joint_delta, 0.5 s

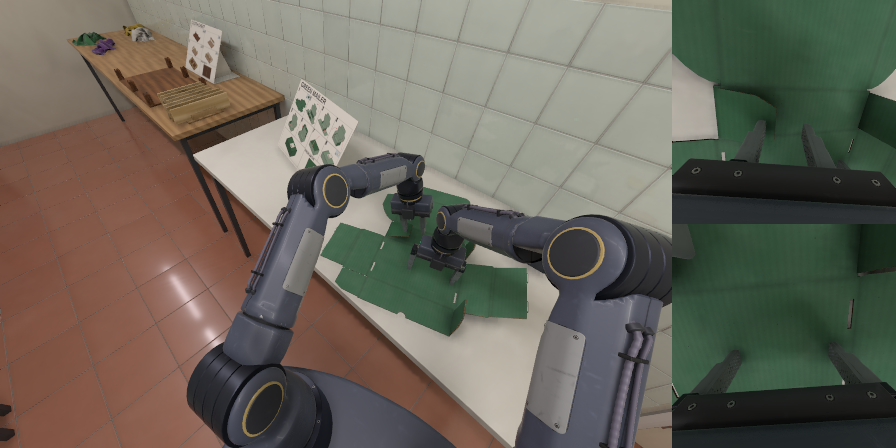R joints -21 57 -4 79 -21 52 33, 536 -41 15, 0 0 -100, -1 -100 0, 109. L joints -5 67 12 47 -16 68 16, 647 43 49, 0 -29 -96, -1 -96 29, 44. Torso joints 450. Base. Camera 44 33 682, 61 28 -74, 42 -91 0

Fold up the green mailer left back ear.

R504510499502499490498501 L490513484498488493509500 B500500500
